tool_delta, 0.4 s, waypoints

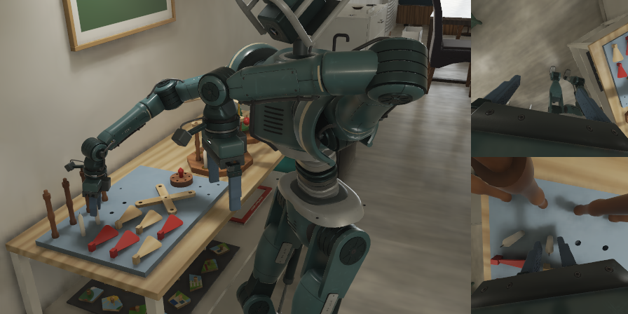R -464 781 1300, -14 99 0, 2 0 100, 31. L -34 455 821, 0 100 0, -36 0 93, 110. Base. Camera 1613, -1 42 91, 100 3 0

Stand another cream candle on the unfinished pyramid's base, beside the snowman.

R499500504500500500469 L500500500 B500500500
